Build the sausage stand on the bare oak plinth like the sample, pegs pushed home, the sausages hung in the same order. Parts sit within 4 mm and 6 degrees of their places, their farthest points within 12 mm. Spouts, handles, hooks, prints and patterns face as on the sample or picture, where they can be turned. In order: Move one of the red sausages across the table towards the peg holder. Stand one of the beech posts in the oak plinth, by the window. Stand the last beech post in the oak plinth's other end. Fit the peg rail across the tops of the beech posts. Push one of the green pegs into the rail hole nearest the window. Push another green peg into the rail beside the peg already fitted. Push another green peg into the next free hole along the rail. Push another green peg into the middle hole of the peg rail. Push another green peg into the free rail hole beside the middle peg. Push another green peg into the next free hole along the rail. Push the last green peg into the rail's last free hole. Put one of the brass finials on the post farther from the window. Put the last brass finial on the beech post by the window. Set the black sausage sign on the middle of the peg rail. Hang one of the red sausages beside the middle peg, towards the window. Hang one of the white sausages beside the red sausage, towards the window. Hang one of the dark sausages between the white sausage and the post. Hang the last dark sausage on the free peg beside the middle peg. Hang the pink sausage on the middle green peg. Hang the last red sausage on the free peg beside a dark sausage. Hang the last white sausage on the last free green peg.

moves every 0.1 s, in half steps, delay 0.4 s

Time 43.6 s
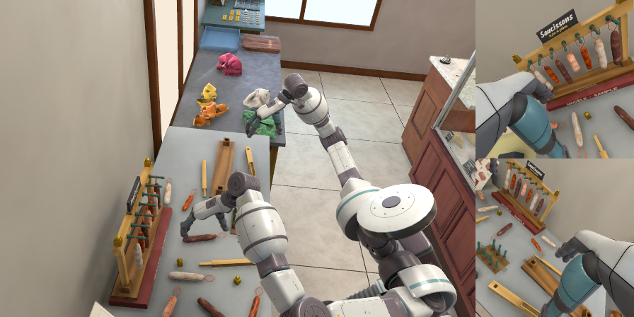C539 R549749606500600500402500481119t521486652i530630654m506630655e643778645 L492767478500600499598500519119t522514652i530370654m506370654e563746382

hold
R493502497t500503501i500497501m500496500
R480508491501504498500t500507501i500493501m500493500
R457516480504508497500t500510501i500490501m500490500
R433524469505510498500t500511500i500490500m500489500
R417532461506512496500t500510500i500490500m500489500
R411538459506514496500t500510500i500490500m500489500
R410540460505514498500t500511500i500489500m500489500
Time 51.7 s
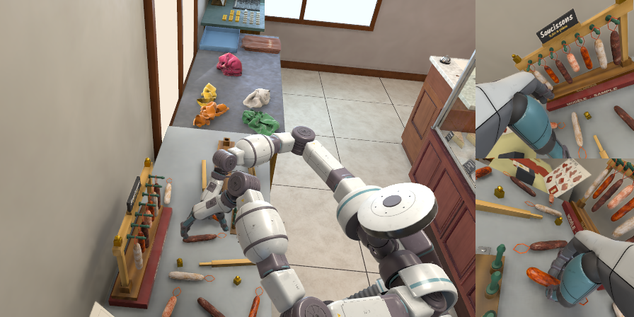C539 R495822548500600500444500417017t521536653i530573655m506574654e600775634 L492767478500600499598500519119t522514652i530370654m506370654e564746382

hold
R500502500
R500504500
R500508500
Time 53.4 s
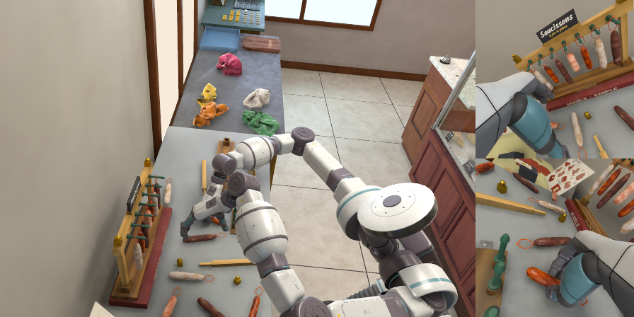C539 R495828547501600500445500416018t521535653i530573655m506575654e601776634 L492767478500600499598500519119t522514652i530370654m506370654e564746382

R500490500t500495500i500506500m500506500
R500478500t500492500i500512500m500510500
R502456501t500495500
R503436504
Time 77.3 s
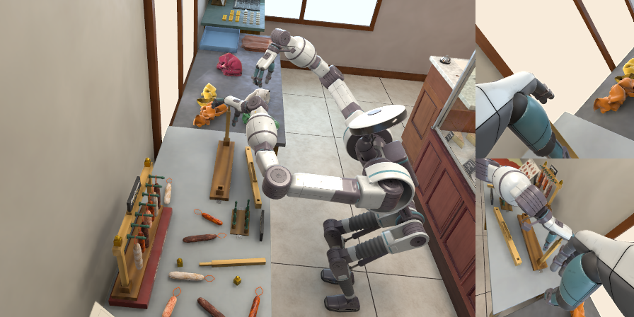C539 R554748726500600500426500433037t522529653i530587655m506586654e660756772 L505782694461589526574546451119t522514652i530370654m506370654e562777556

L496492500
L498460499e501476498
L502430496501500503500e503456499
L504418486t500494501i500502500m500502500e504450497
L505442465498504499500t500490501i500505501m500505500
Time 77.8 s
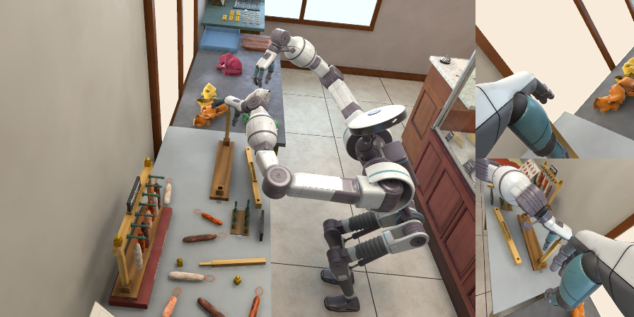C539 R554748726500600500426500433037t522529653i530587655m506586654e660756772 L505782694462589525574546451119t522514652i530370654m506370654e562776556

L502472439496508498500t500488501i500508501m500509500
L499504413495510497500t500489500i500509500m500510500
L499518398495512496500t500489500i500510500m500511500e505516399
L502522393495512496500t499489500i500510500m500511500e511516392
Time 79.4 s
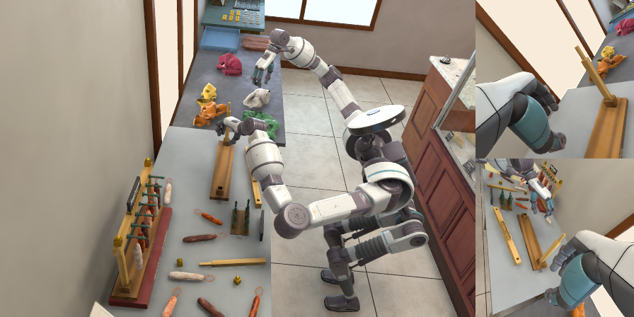C539 R553748727500600500426500433037t522529653i530587655m506586654e660756772 L508778632473594522561534429047t521475653i530408655m506407654e575777500

L503524395494514493500t500497500i500502500e545514442
L503524395494514495500t500504501i500497501m500501501e546512444
L503524393492512494500t500502500m500501500e547512447
L503522393492512494500e544512454
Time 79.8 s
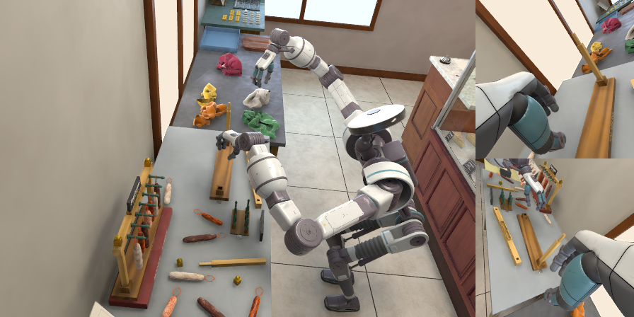C539 R553748726500600500426500433037t522529653i530587655m506586654e660756772 L509782612477595520556530423045t521475653i530410654m506408654e584780484

L503522395494512495500e545510455
L503524395494512495500e544508459
L503524395492512494500e542506462
L503524395492512494500e537506469
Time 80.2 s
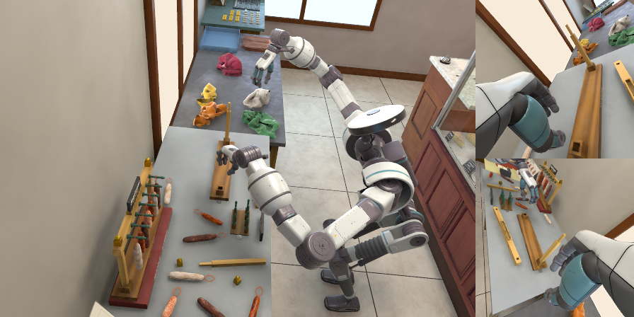C539 R553748726500600500426500433037t522529653i530587655m506586654e660756772 L510787590482597518548525416040t522472653i530412655m506410655e594783471

L504524396492512494500e536504470
L505524394492512494500e532504475
L503522395493514497500e531502477
L503522395493514497500e530500479
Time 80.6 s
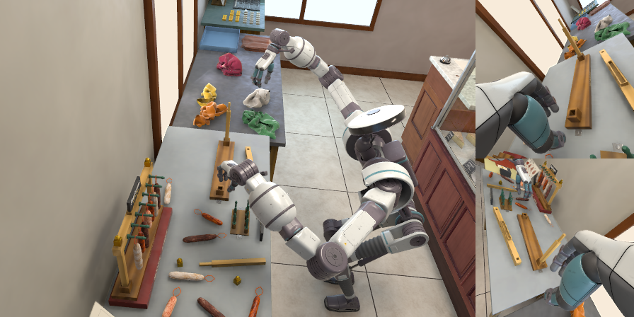C539 R554748726500600500426500433037t522529653i530587655m506586654e660756772 L511792565487598515541519411041t521473653i530411655m506411654e604785462

L503524395492512494500e526498481
L504524396492512494500
L504524396492512494500
L504524396492512494500
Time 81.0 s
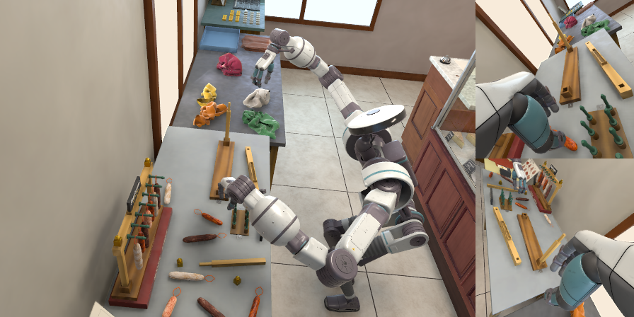C539 R554748727500600500426500433037t522529653i530587655m506586654e660756772 L512797545491599511534514407041t521473653i530411655m506411654e611786456

L503522395491512496500
L504524396491512496500e510494493
L505526401491512496500e507490494
L503530418493510497500
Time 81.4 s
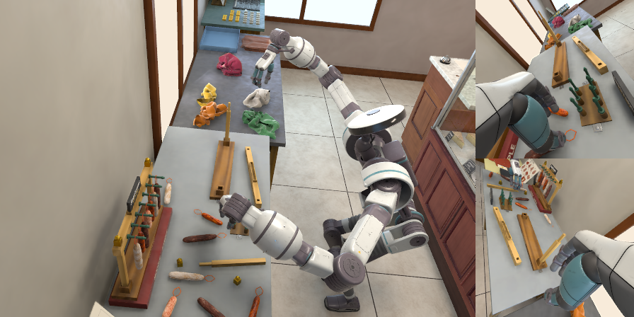C539 R553748727500600500426500433037t522529653i530587655m506586654e660756772 L513801523494600508525509403041t521473653i530411655m506411654e616787452

L500536438495506496500
L498534466496504498500
L500526487496502498500
L501514498
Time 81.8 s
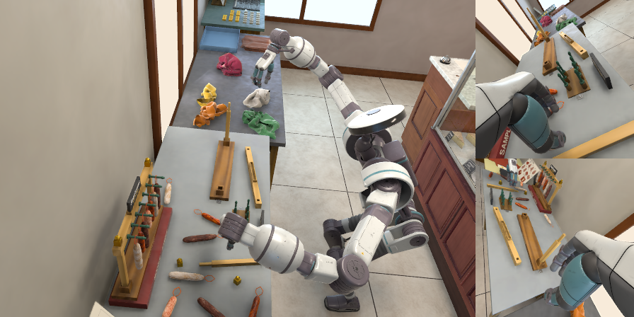C539 R554748726500600500426500433037t522529653i530587655m506586654e660756772 L514807498498600503515503401041t521473653i530411655m506411654e619786451

hold
hold
hold
L499504502
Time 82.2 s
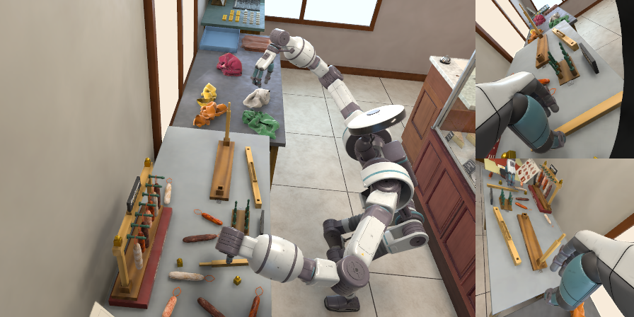C539 R553748726500600500426500433037t522529653i530587655m506586654e660756772 L514813489499600501511501401041t521473653i530411655m506411654e620788450

L498508504
L496518503
L497528501
L499538502
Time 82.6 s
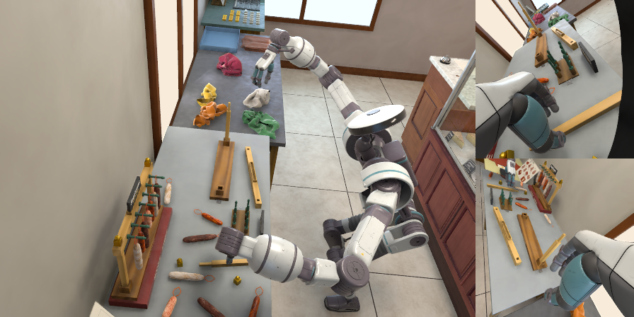C539 R554748726500600500426500433037t522529653i530587655m506586654e660756772 L515814489500600500511500401041t521473653i530411655m506411654e620788450

L500540500t500498500i500503500m500501500
L500536500t500495500i500506500m500504500
L500530500
L500520500t500495500i500506500m500504500
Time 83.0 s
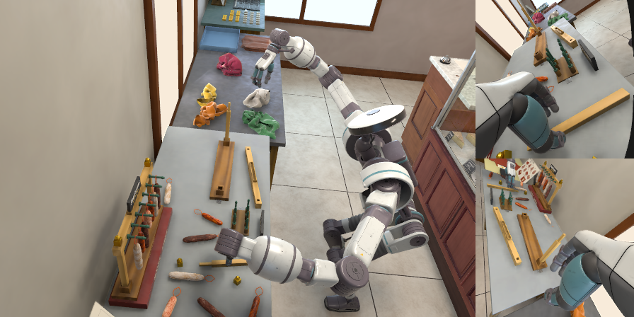C539 R554748727500600500426500433037t522529653i530587655m506586654e660756772 L514817490500600500511500401041t521473653i530411655m506411654e620789451

L501510498t500496500i500506500m500504500
L500504500t500496500i500506500m500504500
L500502500t500496500i500506500m500504500
Lt500496500i500506500m500504500
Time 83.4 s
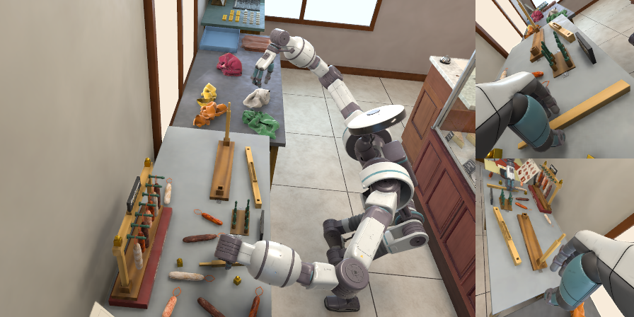C539 R553748726500600500426500433037t522529653i530587655m506586654e660756772 L514825490500600500511500401034t522469653i530416655m506414654e621792450

Lt500496500i500506500m500504500
Lt500501500i500501499m500504500
Lm500504500
Li500500499m500504500
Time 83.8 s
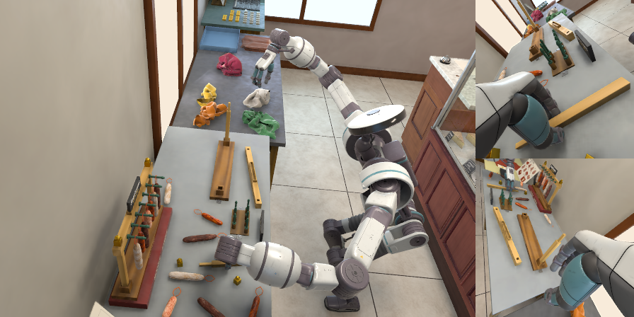C539 R554748726500600500426500433037t522529653i530587655m506586654e660756772 L514827490500600500511500401025t522465653i530422655m506418654e621792450

Lm500504500
L500498500i500499500m500505500
L500490500t500498500i501500500m499500500
L500480500t500490498i500504499m500501499e503488499
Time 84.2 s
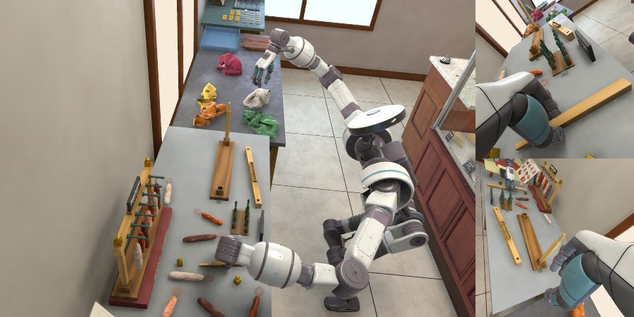C539 R554748726500600500426500433037t522529653i530587655m506586654e660756772 L514827490500600500511500401020t522465653i530425655m506423654e621792450

L500464500t501482495i500510497m500503498e500484500
L501448503t502479494i499512496m501506497e497482501
L500436513499496506500t502481494i499512496e502480496
L501428527497492512500i499513496m500507497
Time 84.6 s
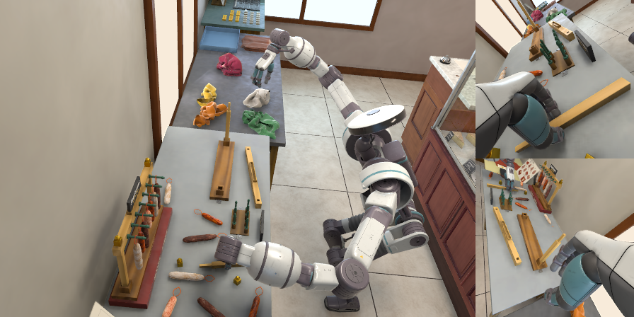C539 R553748726500600500426500433037t522529653i530587655m506586654e660756772 L514827490500600500511500401019t522465653i530425654m506427655e621792450

L504424544493486519500
L507420561493482525500t501482495
L508420568491482529500
L507420570491480529500
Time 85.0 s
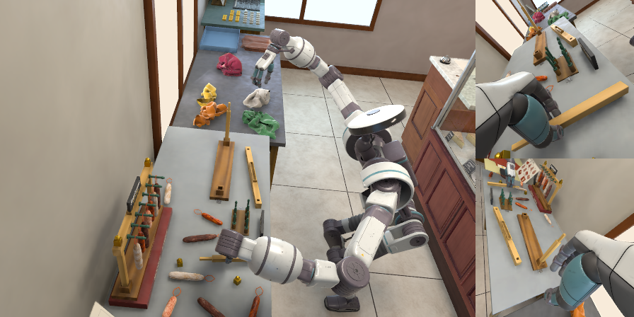C539 R553748726501600500426500433037t522529653i530587655m506586654e660756772 L514816491498600500512500401015t522461653i530426654m506426654e621788450

L506424573493480530500e515480492
L506428573492482532500e509478495
L505432575492486532500e504484497
L504438577494488532500e495488502
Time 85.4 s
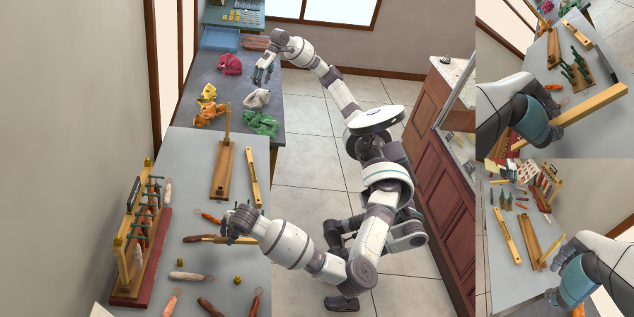C539 R553748726501600500426500433037t522529653i530587655m506586654e660756772 L514802500484599494523497403015t522462653i529426655m505426654e626784447

L502446576493488534500e491488505
L501450578493490534500
L503458579493492534500
L504464581492494536500
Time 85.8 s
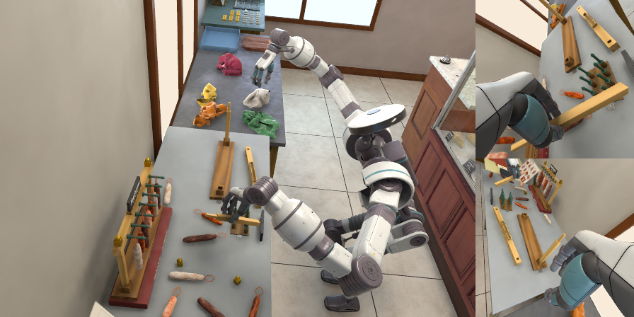C539 R554748726500600500426500433037t522529653i530587655m506586654e660756772 L515784517462591482538497407015t521462653i529426654m505426654e627780446

L502470580492498536500
L500478580492502536500
L498486576491506533500e473506516
L497490573491510533500
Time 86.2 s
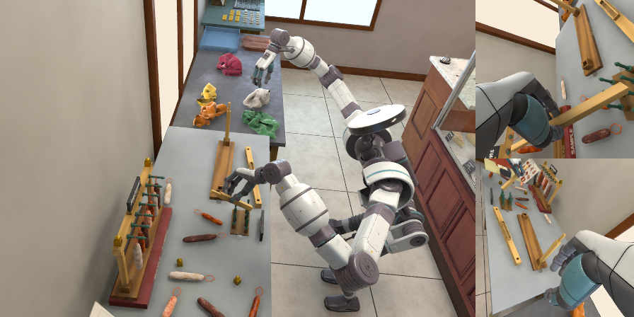C539 R554748726501600500426500433037t522529653i530587655m506586654e660756772 L514773533443578473545502411015t521462653i529426654m505426654e623778448

L496494569492512532500
L497500567490514531500
L496504565490518531500
L494504561491520529500
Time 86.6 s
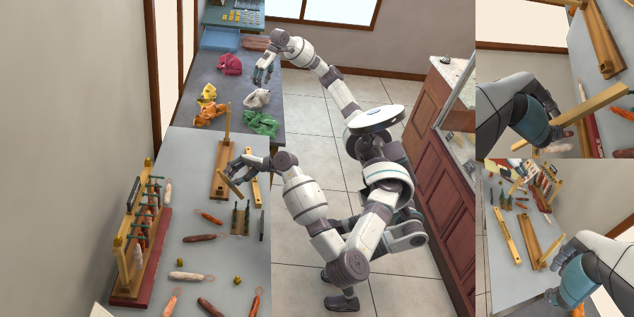C539 R553748727501600500426500433037t522529653i530587655m506586654e660756772 L514767549426559469544508410015t521462653i529426654m505426654e617779452

L493510558490522526500
L492512556490524526500e496520505
L492514554489526528500
L492514554487526527500
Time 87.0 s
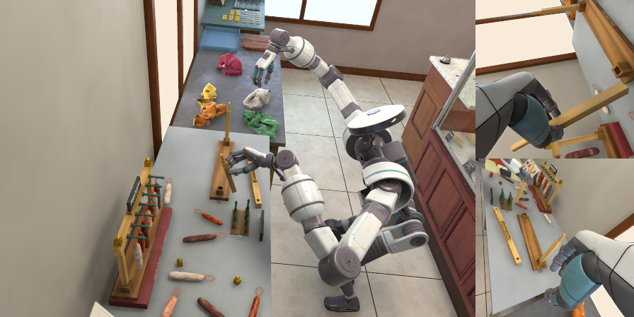C539 R553748727500600500426500433037t522529653i530587655m506586654e660756772 L512766564412539474532511406015t521462653i529426654m505426654e611783456

L489518552488526525500
L489520548490524522500
L492528536492518518500
L497532525494512513500
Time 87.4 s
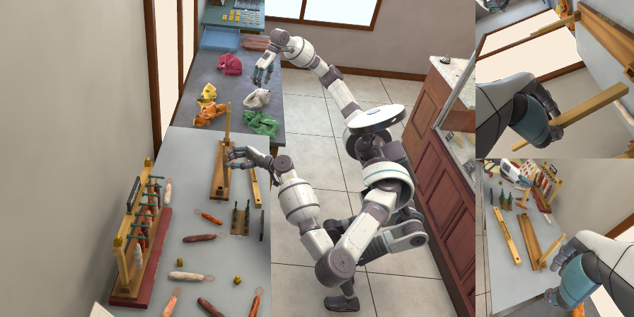C539 R553748726500600500426500433037t522529653i530587655m506586654e660756772 L510767575403522485517509402015t521462653i529426654m505426654e609788458

L499530513497508505500
L500522504499504502500
L500512500
hold
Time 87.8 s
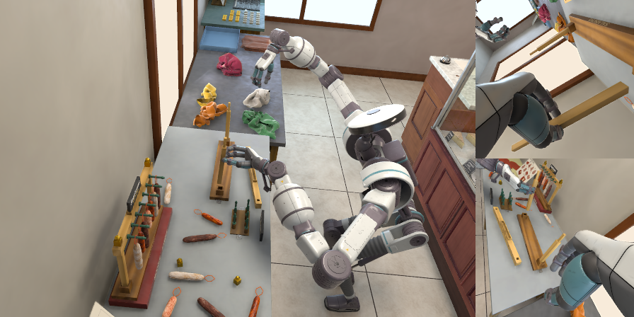C539 R553748727501600500426500433037t522529653i530587655m506586654e660756772 L508771587400502503497501400015t521462653i529426654m505426654e608794460

hold
hold
L500498500499500497500
L500498500498502495500
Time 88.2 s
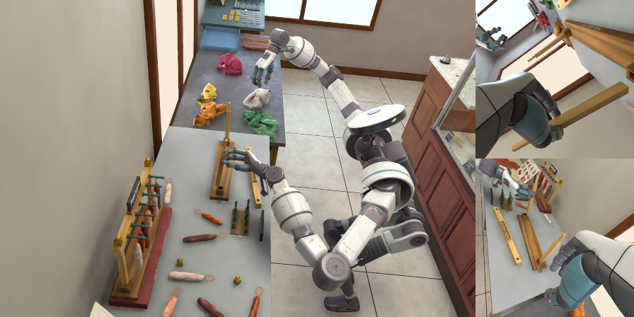C539 R553748726500600500426500433037t522529653i530587655m506586654e660756772 L508776589400500506494500400015t521462653i529426654m505426654e608797460

L500500500497506492500
L499500502496506489500
L497498501496506489500
L500498500497504492500
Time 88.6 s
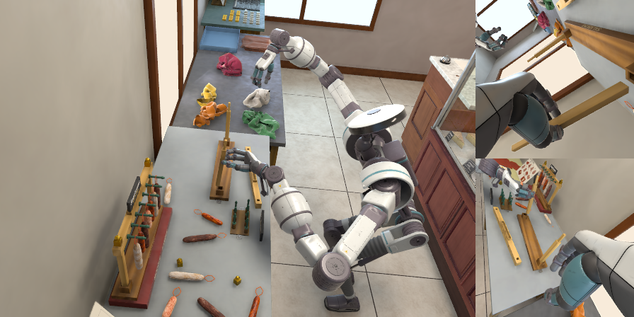C539 R553748726500600500426500433037t522529653i530587655m506586654e660756772 L508776589400501507493500400015t521462653i529426654m505426654e608796460

hold
Lt500482494i500513495
hold
hold
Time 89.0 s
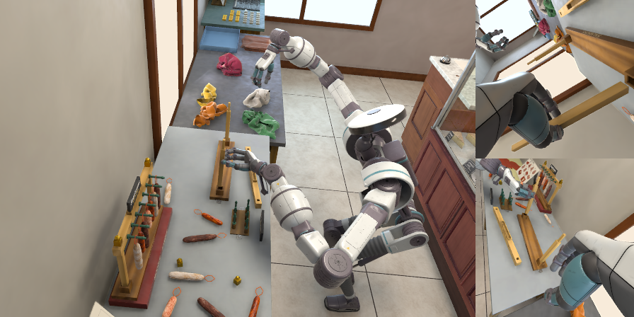C539 R554748726500600500426500433037t522529653i530587655m506586654e660756772 L508776590401507510490498401015t521462653i529426654m505426654e608790459

L499502502
L499504502
L500506500501502498500
L500510500
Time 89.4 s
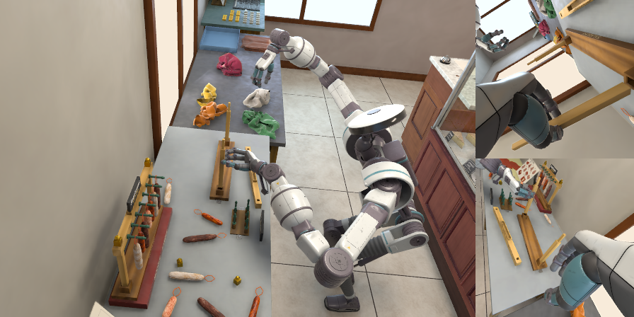C539 R553748726500600500426500433037t522529653i530587655m506586654e660756772 L508776590401509511489497401015t521462653i530427654m505426654e608789459

L500514500
L500518500
L500518500
L500518500
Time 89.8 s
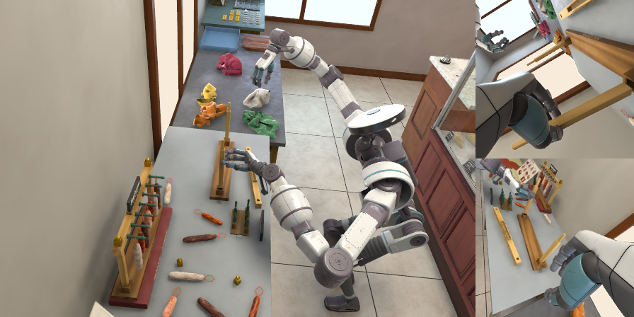C539 R553748727500600500426500433037t522529653i530587655m506586654e660756772 L508777590401509511488498401015t520462653i530427654m505426654e608789459

L500516500
L498516499t503481495
hold
hold
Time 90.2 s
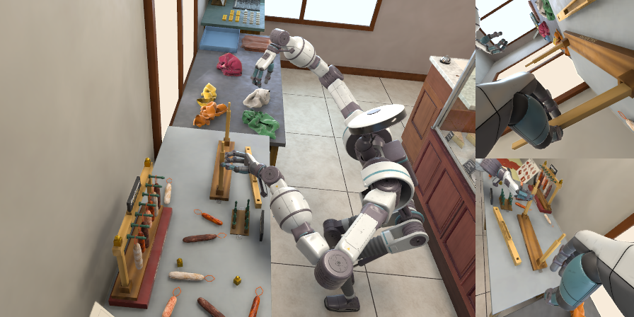C539 R554748726500600500426500433037t522529653i530587655m506586654e660756772 L508780590401509512488498401015t520462653i530427654m505426654e609791458

L496512498t502490498i500506498m501503499
L496510498t501500500i500501500m500501500
L498506499i500499500m500499500
L498502499t501500500
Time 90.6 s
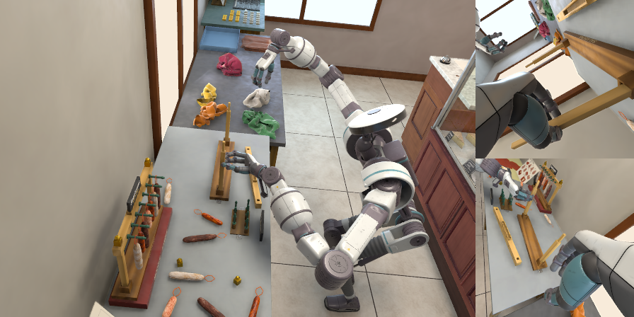C539 R554748727500600500426500433037t522529653i530587655m506586654e660756772 L508780590401508512488498401015t518462653i530427654m505426654e609792458

L500496500t501500500i500499500m500499500
L502494501t501501500i500499500m500499500
Lt501505500i500495500m500494500
L502498501t502509500i500488500m500489500
L509500500t502511500i500487500m500487500
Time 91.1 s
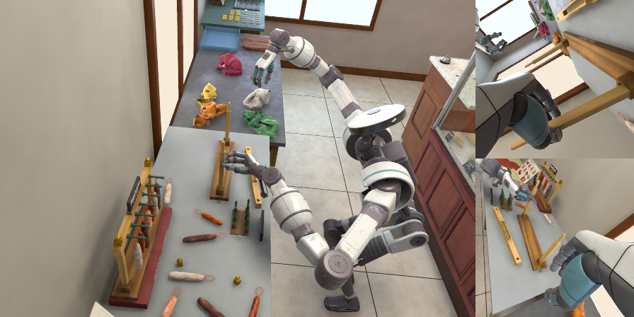C539 R553748726500600500426500433037t522529653i530587655m506586654e660756772 L508781590401509512488498401018t518464653i530426654m505425654e609792458

L521500499t502511500i500487500m500488500
L537498497501500498500t501510500i500489500m500489500
L546496497503498495500t501511500i500489500m501489500
L537492495509496486500t500511500i500489500m501489500e511488490
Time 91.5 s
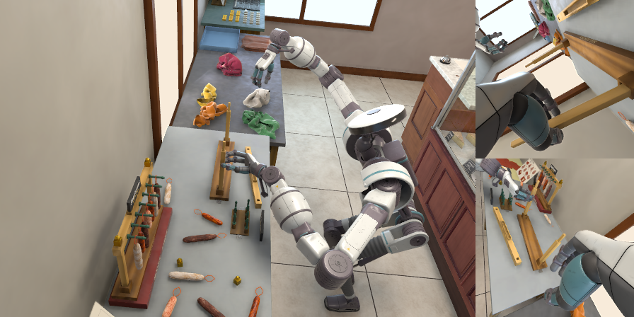C539 R554748726500600500426500433037t522529653i530587655m506586654e660756772 L508780590401509512488498401028t519468653i530420654m505419654e609791458

L520488496515494478500t500511500i500488500m500489500
L502484496517492473500t500511500i500488500m500489500
L495482497519492469500t500512500i500489500m500489500
L494480495521490470500t500512500i500489500m500489500
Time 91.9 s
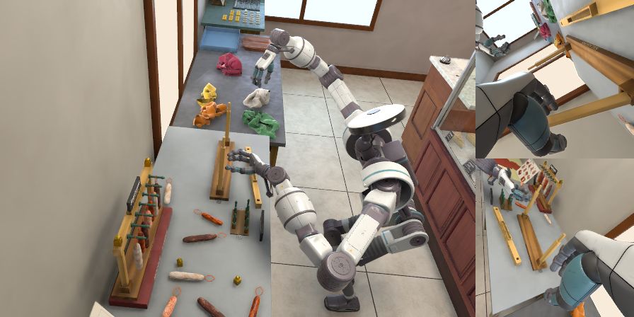C539 R553748726500600500426500433037t522529653i530587655m506586654e660756772 L515780590401511511489499401056t521481653i530405654m505404654e612791456

L498480495521490470500t500512500i500489500m500489500
L500484496522490468500t500511500i500489500m500489500
L502484496523488469500t501510499i500493501m500489500
L503484499522488471500t501507498i500496500m500490499
